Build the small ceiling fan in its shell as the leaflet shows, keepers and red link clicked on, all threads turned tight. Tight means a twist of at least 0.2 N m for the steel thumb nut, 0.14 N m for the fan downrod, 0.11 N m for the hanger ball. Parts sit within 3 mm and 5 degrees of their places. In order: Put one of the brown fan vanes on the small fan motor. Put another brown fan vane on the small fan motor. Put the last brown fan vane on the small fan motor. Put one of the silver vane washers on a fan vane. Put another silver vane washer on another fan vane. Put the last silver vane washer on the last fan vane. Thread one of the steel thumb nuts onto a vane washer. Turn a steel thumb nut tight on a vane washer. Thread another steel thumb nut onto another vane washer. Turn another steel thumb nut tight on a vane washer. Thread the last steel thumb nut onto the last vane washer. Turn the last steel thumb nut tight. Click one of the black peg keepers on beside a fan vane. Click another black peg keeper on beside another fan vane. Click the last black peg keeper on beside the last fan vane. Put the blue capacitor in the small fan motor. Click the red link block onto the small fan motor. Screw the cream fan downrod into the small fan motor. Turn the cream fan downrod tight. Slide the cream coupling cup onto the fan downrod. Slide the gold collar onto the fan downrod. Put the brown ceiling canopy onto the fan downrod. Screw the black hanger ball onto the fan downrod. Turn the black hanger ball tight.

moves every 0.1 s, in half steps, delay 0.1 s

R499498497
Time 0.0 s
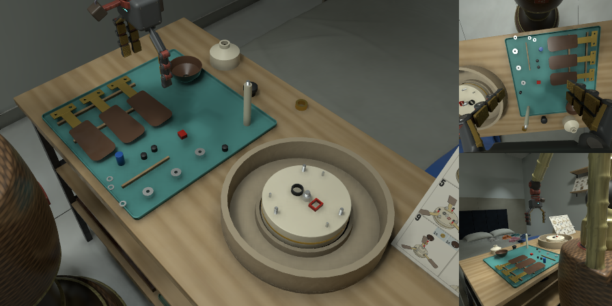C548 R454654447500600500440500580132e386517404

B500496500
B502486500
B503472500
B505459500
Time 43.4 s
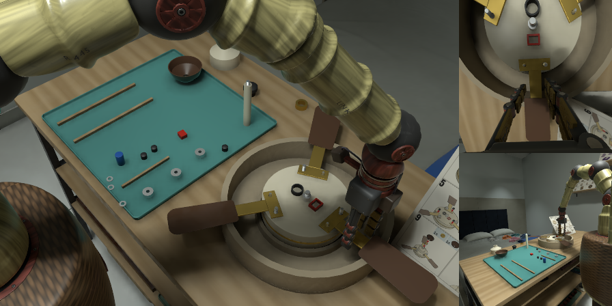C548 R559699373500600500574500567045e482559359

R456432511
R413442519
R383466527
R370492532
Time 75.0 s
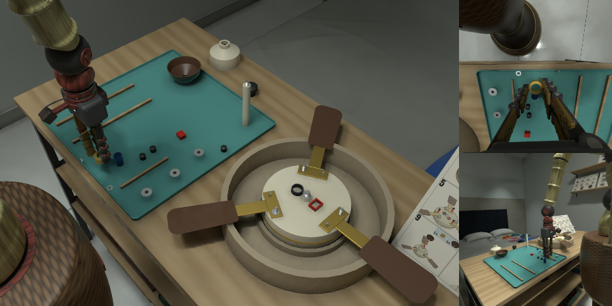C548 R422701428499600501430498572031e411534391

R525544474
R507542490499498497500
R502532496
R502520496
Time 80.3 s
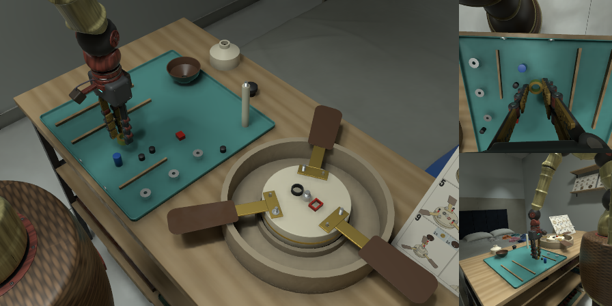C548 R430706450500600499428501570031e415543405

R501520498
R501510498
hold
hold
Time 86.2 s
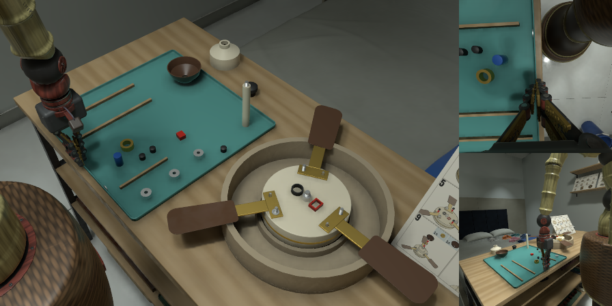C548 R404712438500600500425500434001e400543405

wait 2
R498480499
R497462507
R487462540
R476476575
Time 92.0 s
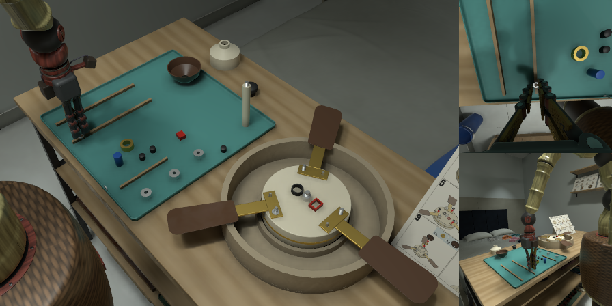C548 R399708459500600500566499425013e397545411

hold
R499496497502500501510
hold
hold
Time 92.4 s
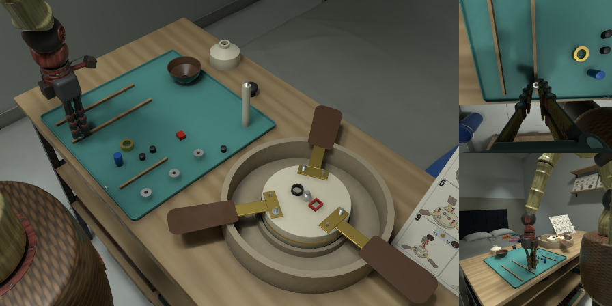C548 R399708459500600500567500425013e397545411

hold
R501498498
hold
hold
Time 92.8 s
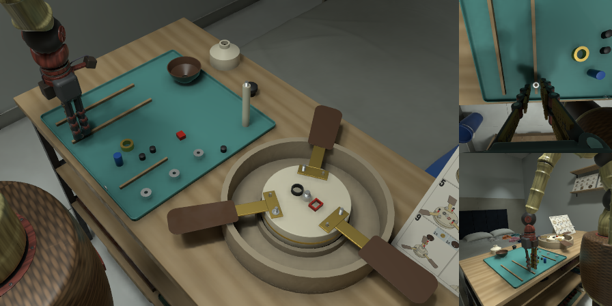C548 R399709459500600500566500425023e397545411

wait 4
R500506496
R501516494
R501520494
R501514498
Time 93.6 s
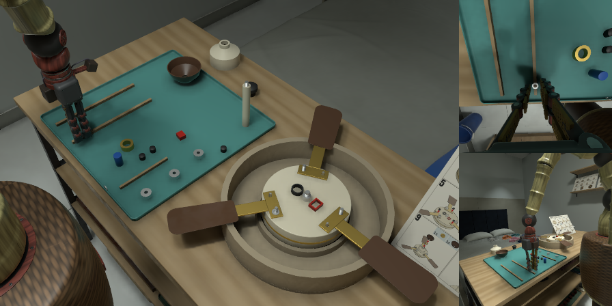C548 R399711458500600500566500425023e397547412

R499508497
R499500497
hold
hold
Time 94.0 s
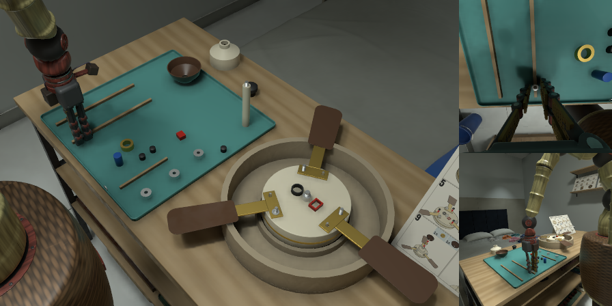C548 R399713458500600500566500425023e397548413

R499498497500500500477
hold
hold
R501496498
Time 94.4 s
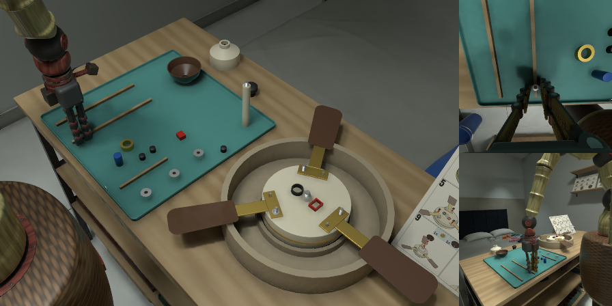C548 R399713458500600500566500425023e397548413

hold
hold
hold
hold
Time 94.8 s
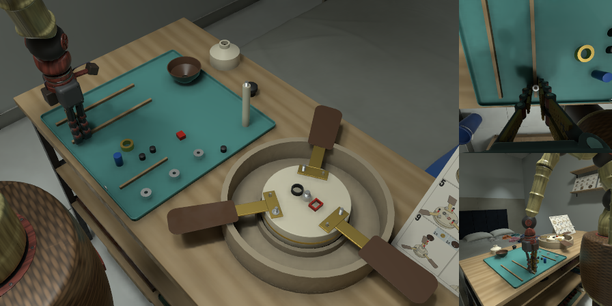C548 R399713458500600500566500425013e397548413

hold
hold
R507472494500502500500
R519450491500504500500
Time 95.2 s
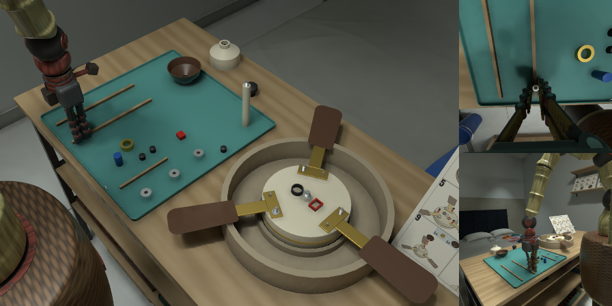C548 R399713458500600500566500425013e397548413

R562448479500508500500
R605466465500512500500
R631478460500514500500
R637482457499516497500
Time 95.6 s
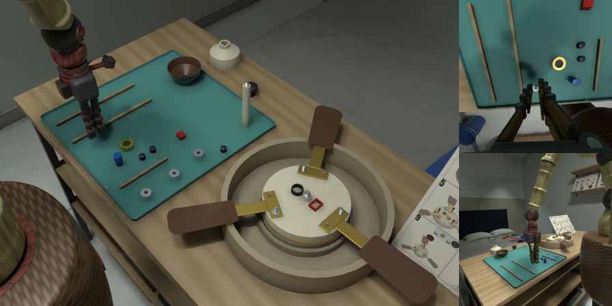C548 R414704454499600501561501421013e404542406

R637482457499516497500
R635482457499516497500
R635480457499516497500
R637480458497516497500
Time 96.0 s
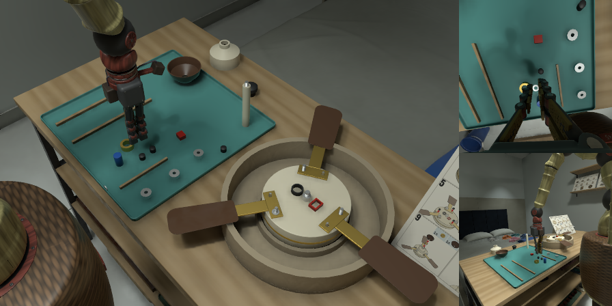C548 R442701445499600501552501415013e420540400

R637480458497516497500
R637482458499516497500
R638482456499516497500
R637480458499516497500
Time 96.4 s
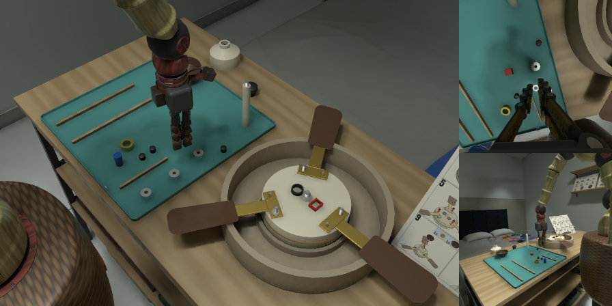C548 R470698437499600500542501409013e433539393

R637480458499516497500
R635482457499516497500
R637482457499516497500
R637482458499516497500
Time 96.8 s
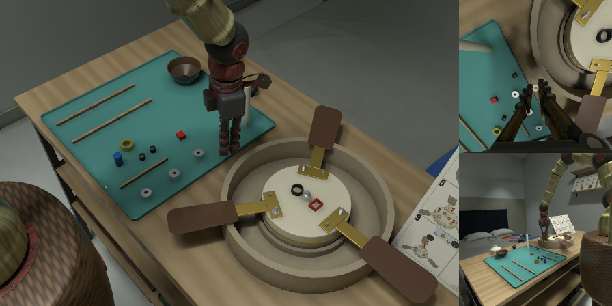C548 R498694428499600500531501405013e447542387

R637480458499516497500
R634480459499516497500
R624482463499514497500
R604488467499512497500
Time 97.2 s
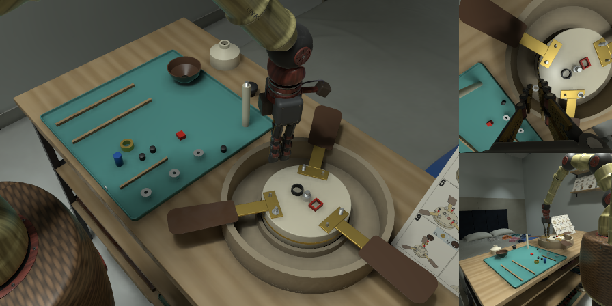C548 R526691420499600500520500402013e460547382

R564504478
R531516490501504498500
R505516498
hold
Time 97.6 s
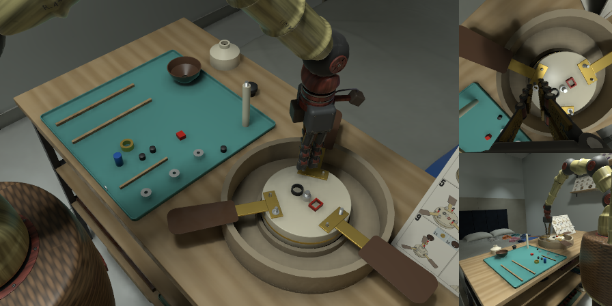C548 R538693416499600500516500401013e468552380

hold
hold
hold
hold
R498498499
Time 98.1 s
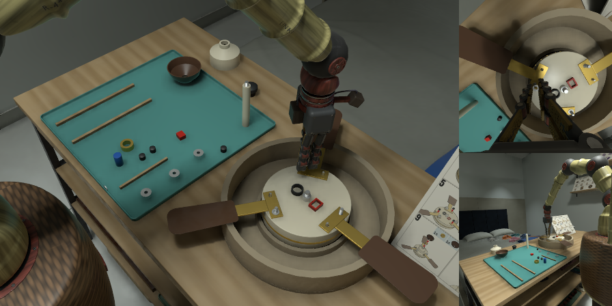C548 R538693416500600500516500401013e468553380

R497498501
hold
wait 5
R498498499
R499502502
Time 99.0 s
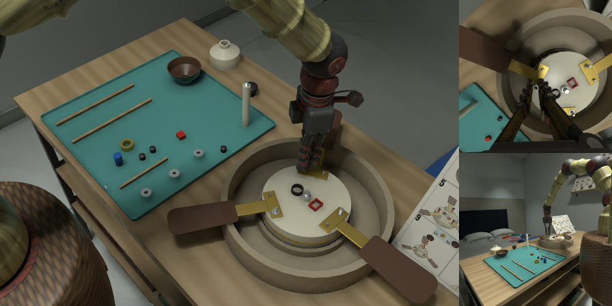C548 R538693417500600500516500401013e468553381

hold
R500502500
R499502497
R497506497
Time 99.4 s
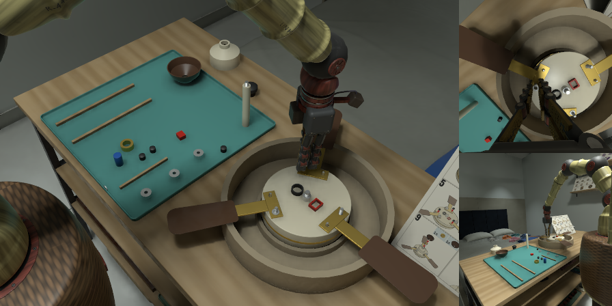C548 R538694417500600500516500401013e469553381

R498508499
R498510499
R498510499
R498508499
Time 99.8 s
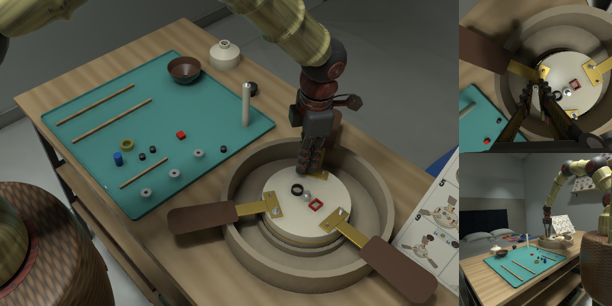C548 R538696417499600500516500401013e469555381

hold
R498498499
hold
hold
R499496497500500500511
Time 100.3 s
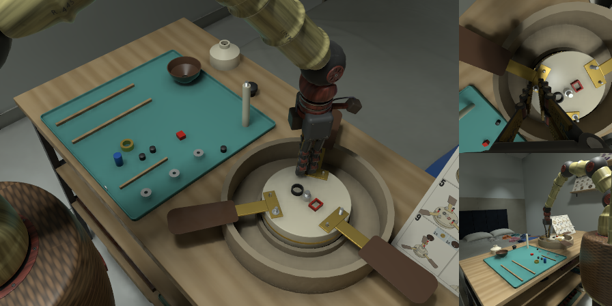C548 R538698417500600500516500401013e470556382

hold
hold
hold
hold
hold
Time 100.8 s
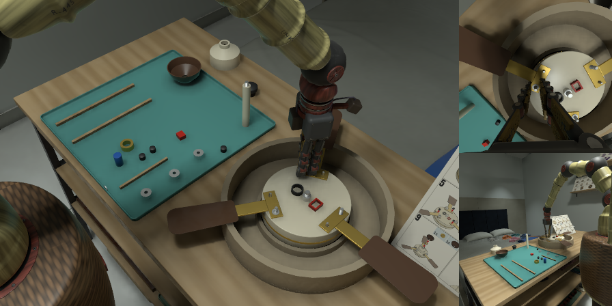C548 R538698417499600500516500401023e470556382

hold
hold
R498474499
R491454500501502498500
R456450500501510498500
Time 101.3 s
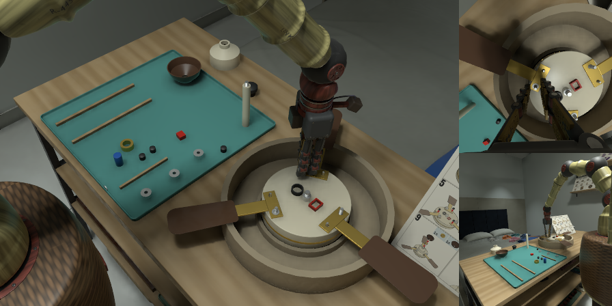C548 R538695417500600500516500401024e469555381

R412468496500520500500
R383488497499528502500
R374506499499532502500
R369518499499532502500
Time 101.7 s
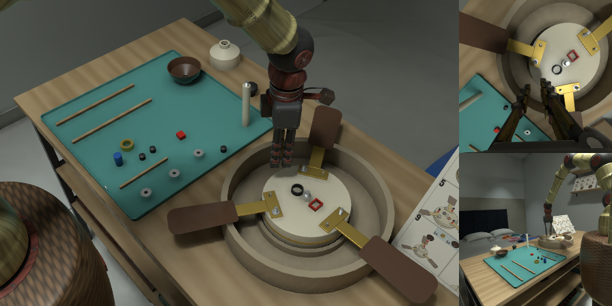C548 R520690417500600500500500400024e459545380

R369518499500532500500
R370516497500534500500
R368516497501534503500
R371518496501532503500
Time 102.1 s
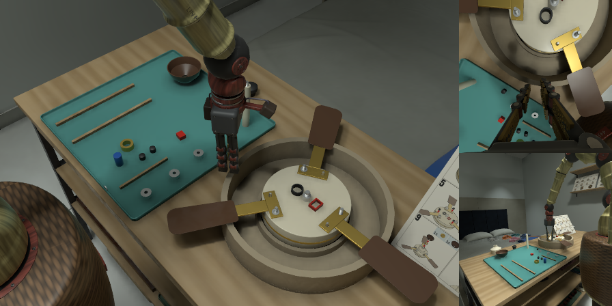C548 R493694417501600500477500403024e446539381

R371518496501532503500
R370516497501532503500
R370516497501532503500
R368516497501532503500
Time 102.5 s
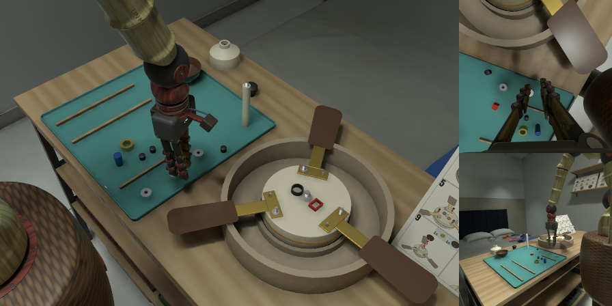C548 R466698417501600500455500411024e434535382

R370516497501532503500
R370516497501532503500
R374518497501532503500
R388516497501528503500
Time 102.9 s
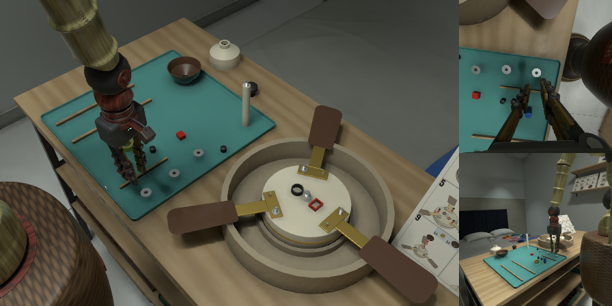C548 R439702416501600500436501424024e422534385

R407516498501524503500
R442520498501514503500
R476522500501506503500
R496516500
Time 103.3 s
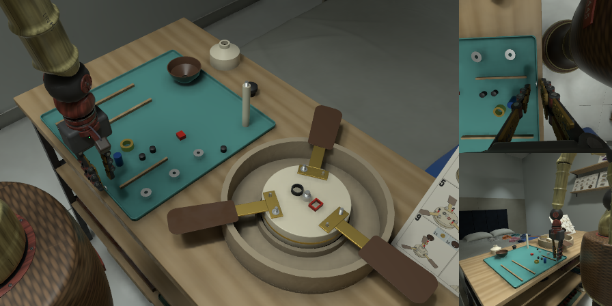C548 R423706416501600500425501433024e412535390

hold
hold
hold
hold
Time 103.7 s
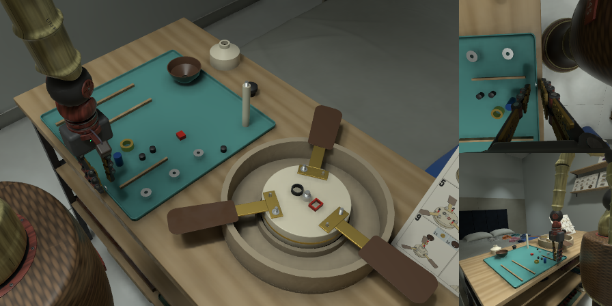C548 R423708416500600500425500434024e413537392

hold
hold
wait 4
R502496496
hold
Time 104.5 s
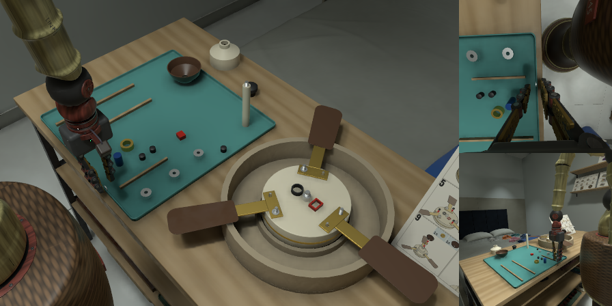C548 R423708416500600500425500434024e413537392

hold
hold
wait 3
R499508497500500500488
R499518497
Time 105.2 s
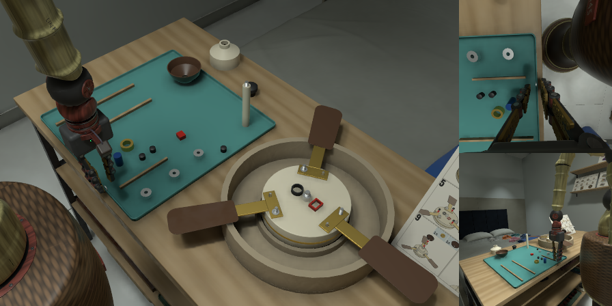C548 R423708416500600500425500434024e413537391

R499520497
R499514497
R500508496
hold
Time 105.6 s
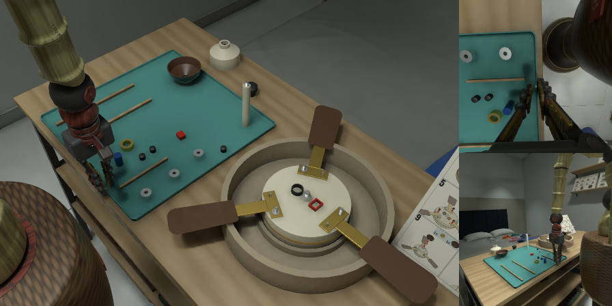C548 R423712416500600500425500434012e414540395

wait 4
R499496497500500500488
hold
hold
hold
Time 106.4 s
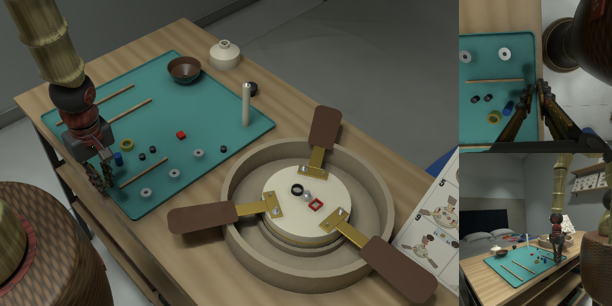C548 R423712416500600500425500434011e415541395

hold
hold
hold
hold
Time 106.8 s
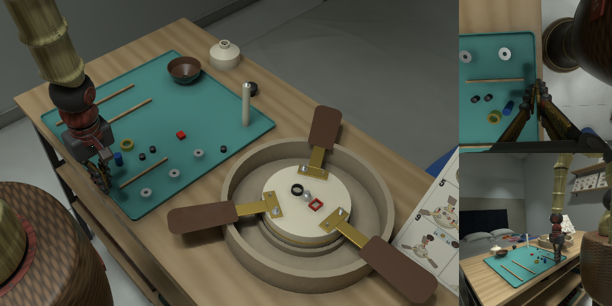C548 R423712416500600500425500434001e415541395

R503474499
R511454500
R538458508
R563480515
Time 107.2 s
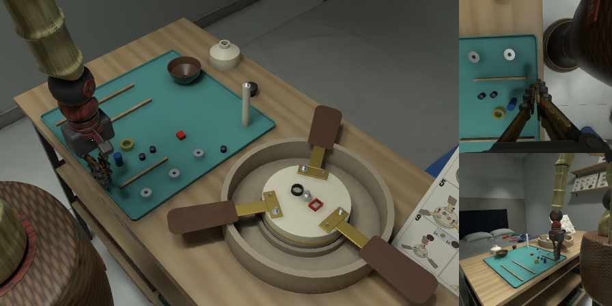C548 R424707417500600500425500434001e414537391

R558504517
R535516511
R511514500
hold
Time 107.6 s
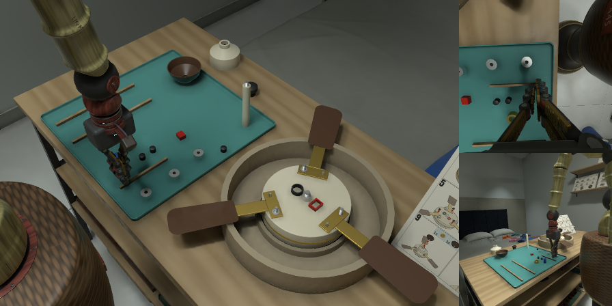C548 R434708420499600499425499434001e420538392

hold
hold
R501498498
hold
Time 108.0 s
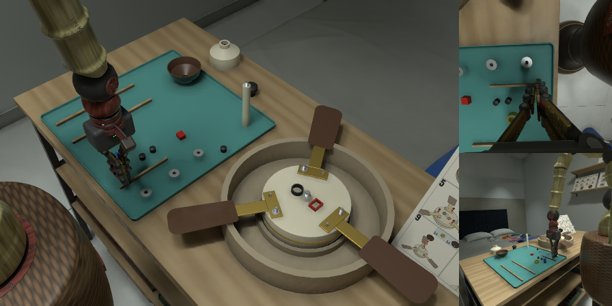C548 R434708419500600500425500434001e420539392

hold
hold
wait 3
R501500498
R499504497
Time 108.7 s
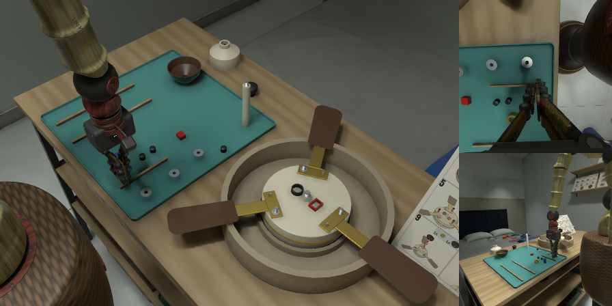C548 R434708420500600500425500434001e420539392

R499506497
R499504497
hold
hold
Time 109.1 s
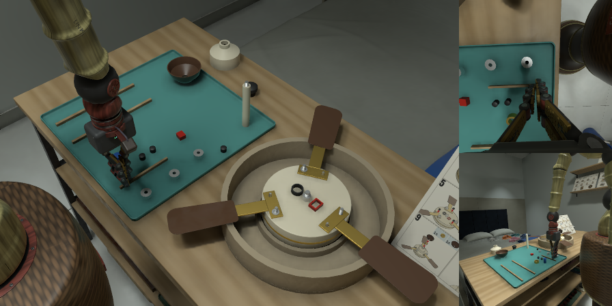C548 R434710420500600500425500434001e421540393

hold
R499498497500502500510
R499498497500502500507
hold
hold
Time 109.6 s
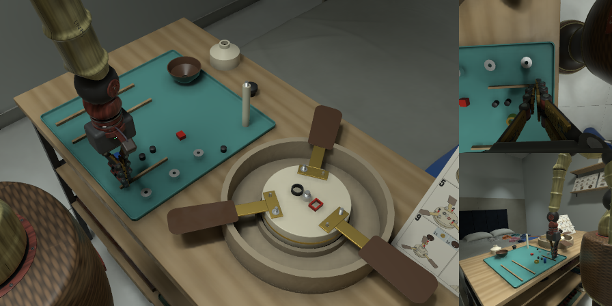C548 R434710420500600500425500434001e421540394

hold
hold
hold
hold
R504496502
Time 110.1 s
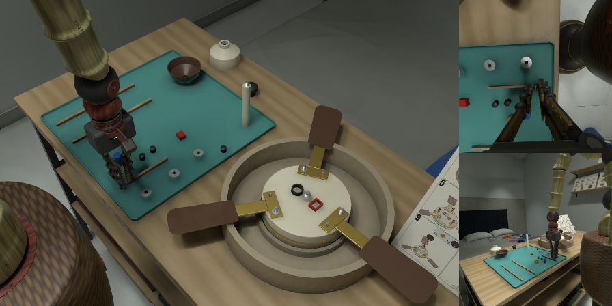C548 R434710420500600500425500434013e421540394

R508496506
R512496507
R512496507500496500500
R507492505500484500500
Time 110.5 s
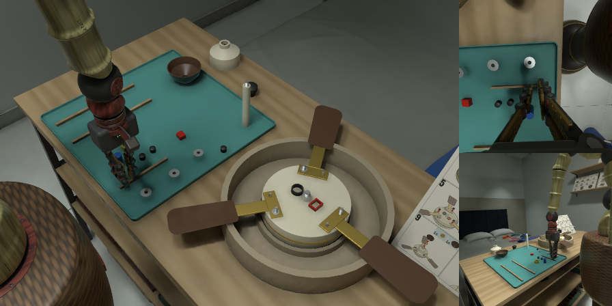C548 R436710421500600499425500434013e421540394

R500488500500466500500
R497490497502440501500
R497494497502416501500
R499496497501404498500
